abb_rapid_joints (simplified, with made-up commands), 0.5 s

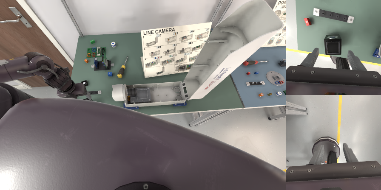R joints 66 136 -101 121 -58 1 -46, 108 -539 1054, -1 0 -100, -87 -50 0, 50. L joints 89 107 -123 123 -60 -18 -48, 232 419 981, 0 0 -100, 51 -86 0, 78. Torso joints 911. Base. Head 20 66. Camera 107 20 1599, 38 14 -91, 34 -94 0
T_ROB_R: MoveAbsJ [65.6,135.7,-100.7,120.9,-57.5,1.2,-46.3], v10, fine, tool0;
T_ROB_R: g_MoveTo 50.3;
T_ROB_L: MoveAbsJ [89.2,106.9,-123.5,123.5,-60.2,-17.7,-47.8], v10, fine, tool0;
T_ROB_L: g_MoveTo 77.5;
Set_torso [911.1];
Set_base [0.0,0.0,0.0];
Set_head [20.0,65.9];

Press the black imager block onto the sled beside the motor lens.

T_ROB_R: MoveAbsJ [65.6,135.7,-100.8,120.8,-57.5,1.1,-46.3], v10, fine, tool0;
T_ROB_L: MoveAbsJ [78.9,99.8,-124.4,119.0,-47.9,-18.3,-41.1], v100, fine, tool0;
